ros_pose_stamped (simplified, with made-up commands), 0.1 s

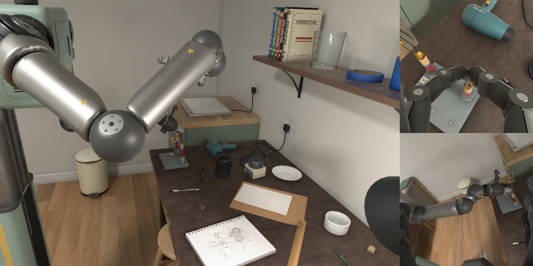R 496 -56 1354, -12 96 -25, 92 1 -38, 126, tips 0 -75 145, 23 74 147, 0 74 147, -23 74 147. L 568 362 963, 64 48 -61, 56 -83 -6, 1, tips 0 11 145, 23 -87 141, 0 -7 147, -23 -81 143. Base. Camera 313 -984 1520, 24 89 -38, 97 -25 3
right_pose: {position: {x: 0.4963, y: -0.0565, z: 1.3537}, orientation: {x: -0.634, y: -0.473, z: -0.305, w: 0.530}}
right_gripper: {position: 0.1261}
right_thumb: {thumb_x: 0.0000, thumb_y: -0.0753, thumb_z: 0.1451}
right_index: {index_x: 0.0230, index_y: 0.0736, index_z: 0.1467}
right_middle: {middle_x: 0.0000, middle_y: 0.0736, middle_z: 0.1467}
right_ring: {ring_x: -0.0230, ring_y: 0.0736, ring_z: 0.1467}
left_pose: {position: {x: 0.5685, y: 0.3616, z: 0.9630}, orientation: {x: -0.860, y: -0.250, z: -0.416, w: 0.157}}
left_gripper: {position: 0.0009}
left_thumb: {thumb_x: 0.0000, thumb_y: 0.0114, thumb_z: 0.1447}
left_index: {index_x: 0.0230, index_y: -0.0873, index_z: 0.1411}
left_middle: {middle_x: 0.0000, middle_y: -0.0072, middle_z: 0.1469}
left_ring: {ring_x: -0.0230, ring_y: -0.0815, ring_z: 0.1427}
base: {forward: 0.0000, left: 0.0000, turn_left: 0.000}

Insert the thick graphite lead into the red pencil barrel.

right_pose: {position: {x: 0.4963, y: -0.0567, z: 1.3537}, orientation: {x: -0.634, y: -0.474, z: -0.305, w: 0.530}}
left_pose: {position: {x: 0.5709, y: 0.3611, z: 0.9613}, orientation: {x: -0.860, y: -0.250, z: -0.416, w: 0.157}}
left_gripper: {position: 0.0002}
left_thumb: {thumb_x: 0.0000, thumb_y: 0.0061, thumb_z: 0.1425}
left_index: {index_x: 0.0230, index_y: -0.0914, index_z: 0.1381}
left_middle: {middle_x: 0.0000, middle_y: 0.0018, middle_z: 0.1433}
left_ring: {ring_x: -0.0230, ring_y: -0.0816, ring_z: 0.1426}
